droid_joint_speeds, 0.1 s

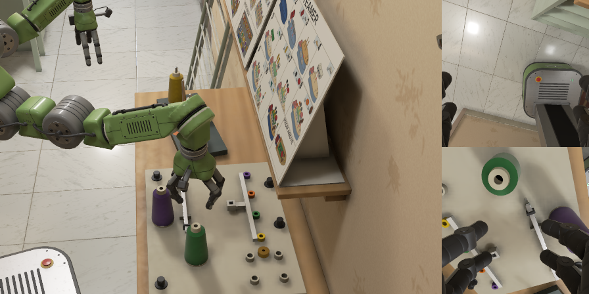R joints 41 21 62 30 70 -150 -119, 497 -516 154, 7 11 -99, -80 60 1, 54, tips 19 -35 146, 18 35 147, -18 35 147, -18 -35 146. L joints 18 -32 93 57 72 -161 144, 427 308 128, 0 0 -100, 0 -100 0, 126, tips 18 74 147, 18 -74 147, -18 -74 147, -18 74 147. Torso joints 738. Base. Camera 123 -1537 1144, 31 73 -61, 92 -38 1

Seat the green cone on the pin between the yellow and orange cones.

[0.26, 0.34, -0.34, -0.03, -0.07, 0.03, -0.38, 0.57, 0.000, 0.000, 0.000, 0.000, 0.000, 0.000, 0.000, 0.000, 0.000, 0.000, 0.000, 0.000, 0.00, 0.00, 0.00, -0.01, 0.00, 0.00, 0.00, 0.00, 0.000, 0.000, 0.000, 0.000, 0.000, 0.000, 0.000, 0.000, 0.000, 0.000, 0.000, 0.000, -0.001, 0.000, 0.000, 0.00]
